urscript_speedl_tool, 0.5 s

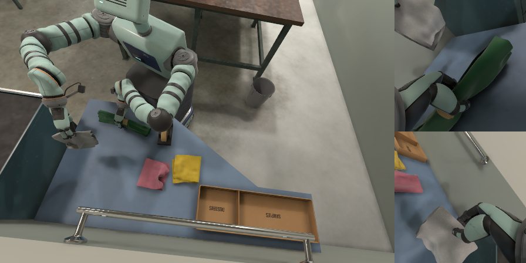R -390 644 283, -6 100 -8, 20 -7 -98, 0, tips 13 36 103, 18 48 105, 4 48 105. L -294 860 444, 0 100 0, 28 0 96, 11, tips 13 -27 104, 17 -51 105, 3 -49 105. Base. Camera 875, 10 90 43, 99 -11 0

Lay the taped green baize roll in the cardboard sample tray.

speedl(in_tool([0.000, 0.000, 0.000, 0.00, 0.00, 0.00]), a=5) # right
rq_move(255) # right
set_thumb([0.000, 0.000, 0.000]) # right
set_index([0.000, 0.000, 0.000]) # right
set_middle([0.000, 0.000, 0.000]) # right
speedl(in_tool([0.000, -0.002, -0.042, 0.00, 0.00, 0.00]), a=5) # left
rq_move(255) # left
set_thumb([0.000, 0.000, 0.000]) # left
set_index([0.000, 0.002, -0.002]) # left
set_middle([0.000, 0.000, 0.000]) # left
set_base([0.000, 0.000, 0.000])
